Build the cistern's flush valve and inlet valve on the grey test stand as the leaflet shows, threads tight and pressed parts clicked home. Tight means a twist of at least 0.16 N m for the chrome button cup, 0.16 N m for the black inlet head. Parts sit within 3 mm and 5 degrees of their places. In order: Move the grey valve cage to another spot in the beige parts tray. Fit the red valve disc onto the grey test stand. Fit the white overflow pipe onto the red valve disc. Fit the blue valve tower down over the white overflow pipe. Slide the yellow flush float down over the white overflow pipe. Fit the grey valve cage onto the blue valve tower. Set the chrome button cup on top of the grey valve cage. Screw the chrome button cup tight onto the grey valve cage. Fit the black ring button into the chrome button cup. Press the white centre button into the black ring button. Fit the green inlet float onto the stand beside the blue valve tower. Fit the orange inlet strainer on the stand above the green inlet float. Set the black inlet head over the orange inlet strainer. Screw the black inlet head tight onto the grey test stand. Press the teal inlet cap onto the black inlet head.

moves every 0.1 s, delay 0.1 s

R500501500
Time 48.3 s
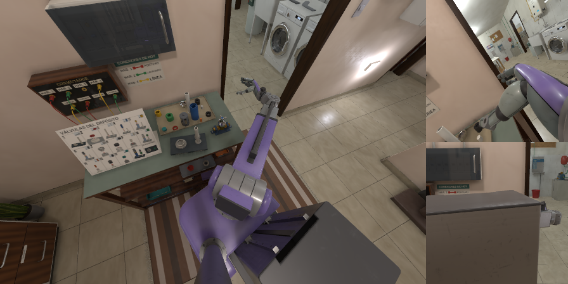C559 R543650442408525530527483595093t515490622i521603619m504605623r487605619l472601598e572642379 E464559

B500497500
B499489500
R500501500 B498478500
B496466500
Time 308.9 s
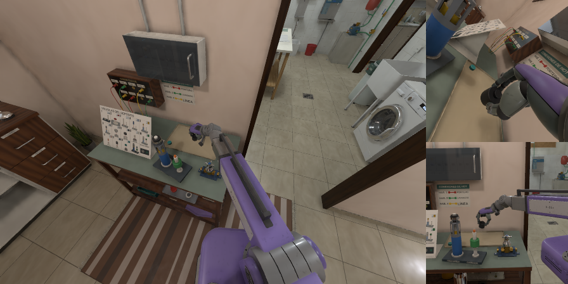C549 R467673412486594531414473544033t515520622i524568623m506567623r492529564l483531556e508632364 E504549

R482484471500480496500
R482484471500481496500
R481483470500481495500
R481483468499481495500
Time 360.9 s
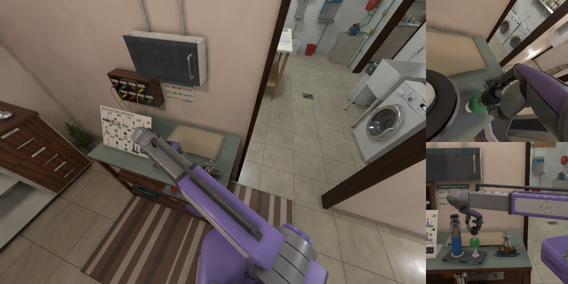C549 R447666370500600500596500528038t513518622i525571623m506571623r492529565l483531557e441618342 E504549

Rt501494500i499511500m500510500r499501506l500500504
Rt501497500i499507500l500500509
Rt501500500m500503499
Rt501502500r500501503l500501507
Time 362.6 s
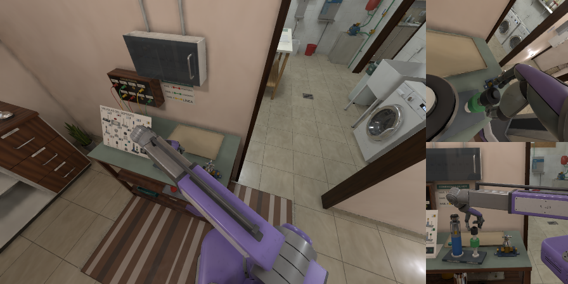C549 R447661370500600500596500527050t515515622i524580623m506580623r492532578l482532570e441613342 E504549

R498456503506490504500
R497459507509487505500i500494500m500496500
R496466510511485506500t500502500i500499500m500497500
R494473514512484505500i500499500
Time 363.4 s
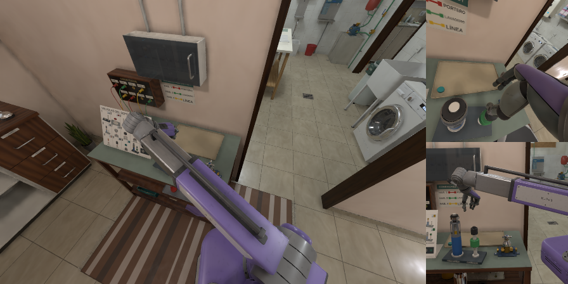C549 R440637381484596521578499563037t515521622i524573623m506573622r492531578l482532570e448595334 E504549

R489495523508481498500m500501501
R489498524507481497500t500498501m500502501
R490501523506481496500
R490504523506481496500
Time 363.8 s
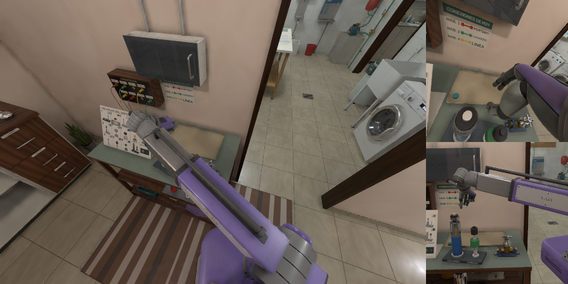C549 R435635390482595525558490581038t515521622i524574623m506574623r492532578l481532571e450597337 E504549

R490505522506481496500
R490507521506481496500
R490508521506481496500
R491510520506481496500
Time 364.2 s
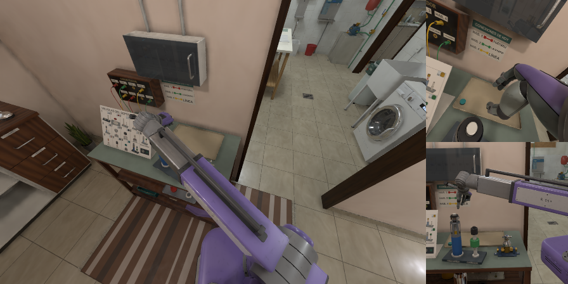C549 R430637399481594527534480592038t515521622i524574623m506574623r492532578l481532571e452601342 E504549

R492511521506481495500
R492512520505481495500
R492513519505481495500
R493514519506481496500
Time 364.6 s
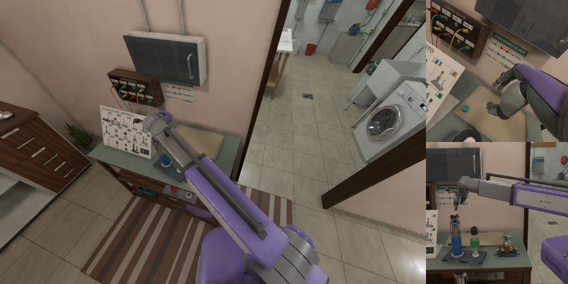C549 R426642408480594529507472596038t515521622i524574623m506574623r492532578l481532571e456607348 E504549

R493516518506482496500
R493517518506482495500
R492518518506481495500
R493520518506481495500
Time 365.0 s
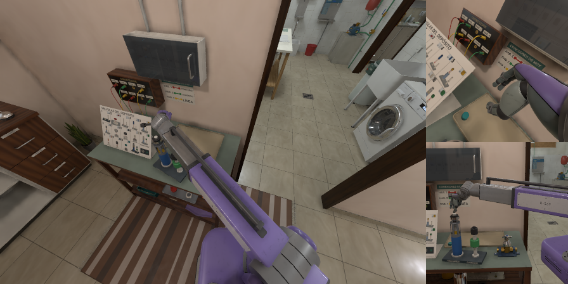C549 R422648415479593531480465592038t515521622i524574623m506574623r492532578l481532571e459614356 E504549

R494521517505482495500
R494523517503482493500
R494524517501482492500
R494525516498482491500
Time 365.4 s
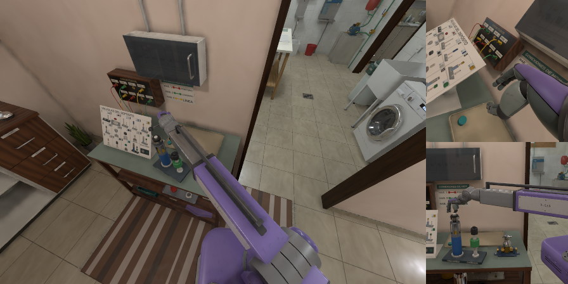C549 R419656422480593530455464581038t515521622i524574623m506574623r492532578l481532571e461621366 E504549

R494526514495484491500
R494525513492486490500
R495526512490487490500
R496527511488488490500
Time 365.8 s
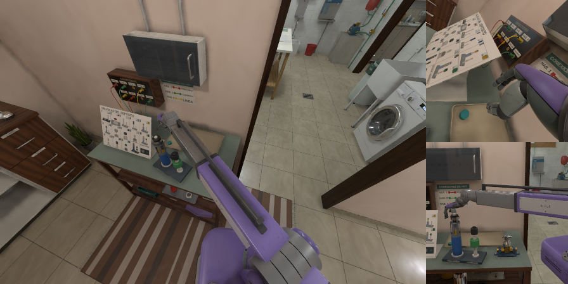C549 R417667427489598518434479572038t515521622i524574623m506574623r492532578l481532571e458624380 E504549

R497531509487489490500
R498540507489490492500
R498548505491491494500
R499549502495494497500
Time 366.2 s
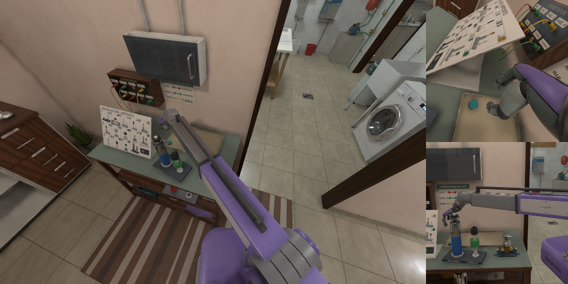C549 R415683430500600502423499564038t515521622i524574623m506574623r492532578l481532571e454633393 E504549

R500547500
R502539499
R501527499
R501515499
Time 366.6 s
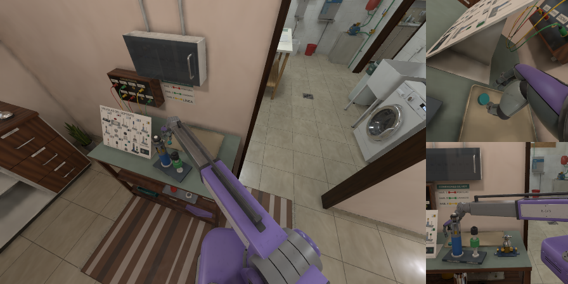C549 R416699430501600500421501562038t515521622i524574623m506574623r492532578l481532571e453646395 E504549

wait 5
R500499499
hold
hold
hold
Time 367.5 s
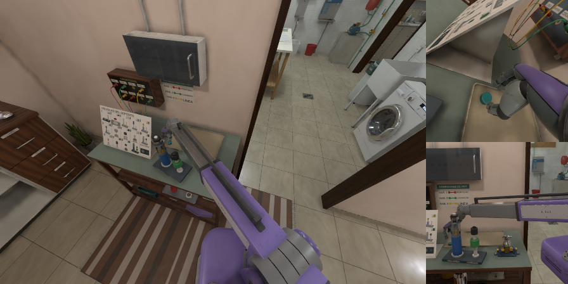C549 R415700430501600500421500562038t515521622i524574623m506574623r492532578l481532571e453647395 E504549

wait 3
R502511498
R502522498500499500500
R502526499
R502521500
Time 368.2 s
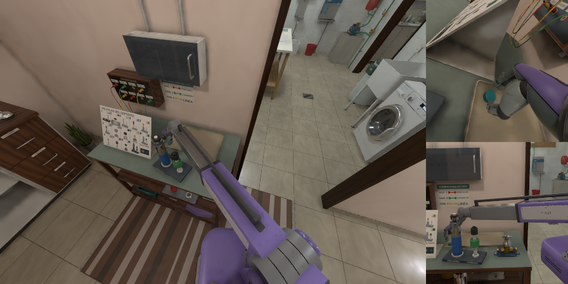C549 R416707430501600500421501561038t515521622i524574623m506574623r492532578l481532571e453653395 E504549

R502513499
hold
hold
Rt500502500i500495500m500498500
Rt500506500i500492500m500494500
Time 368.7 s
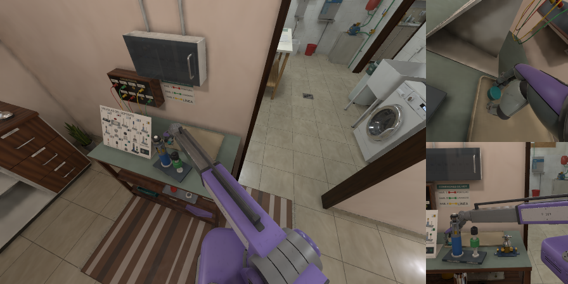C549 R416710430501600500421501561038t515521622i524574623m506574623r492532578l481532571e454656395 E504549

Ri500492500
Rt500505500i500491499m500494500
Rt500499500i500496500m500494500
Rm500494500
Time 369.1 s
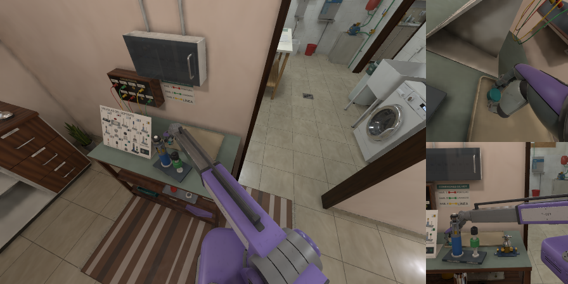C549 R416710430501600500421501561027t515525622i524565623m506568623r492532578l481532571e454656395 E504549

Rt501503499i500497499m500499499
Rt501510498i499496499m500499499r500499499l501500499
R501500499t501515496i499494499m500497498r500499496l502499496
Rm500495498
